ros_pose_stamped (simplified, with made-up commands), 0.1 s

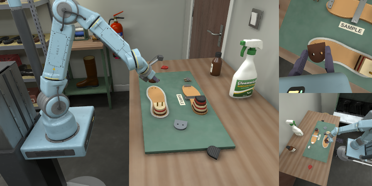R 547 126 112, 56 36 -75, 55 -84 0, 47. Base. Camera 456 -762 584, 0 85 -52, 100 -3 -4
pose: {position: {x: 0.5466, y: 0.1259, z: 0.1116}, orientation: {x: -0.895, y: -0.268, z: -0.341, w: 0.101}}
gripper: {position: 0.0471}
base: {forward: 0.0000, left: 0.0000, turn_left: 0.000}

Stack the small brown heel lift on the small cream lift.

pose: {position: {x: 0.5508, y: 0.0941, z: 0.1136}, orientation: {x: -0.869, y: -0.340, z: -0.334, w: 0.132}}
gripper: {position: 0.0384}
base: {forward: -0.0001, left: 0.0000, turn_left: 0.000}
